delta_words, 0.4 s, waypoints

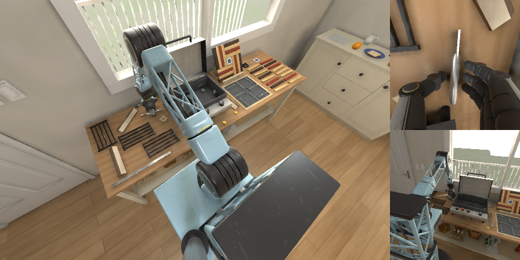R -353 925 761, -8 99 15, -44 -17 88, 38, tips 0 -32 176, 30 28 178, 0 29 178, -30 28 178. Base. Camera 955, 0 85 53, 100 0 0

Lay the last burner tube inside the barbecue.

R left 3 down 2 away 8 tipnear 21 tipright 10 close 1t500501500i500500500m500499500r500499500 B500500500
